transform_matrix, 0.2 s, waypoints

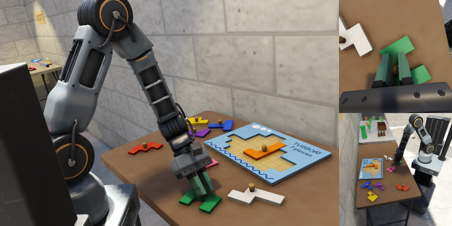R 181 -286 34, -48 -38 -79, -62 78 0, 13. Base. Camera -474 -359 502, 92 18 -34, 13 -98 -16
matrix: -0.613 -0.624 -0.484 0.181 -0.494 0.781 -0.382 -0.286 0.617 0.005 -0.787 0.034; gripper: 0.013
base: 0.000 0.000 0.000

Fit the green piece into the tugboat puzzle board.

matrix: -0.611 -0.628 -0.483 0.182 -0.496 0.778 -0.384 -0.286 0.617 0.005 -0.787 0.047; gripper: 0.000
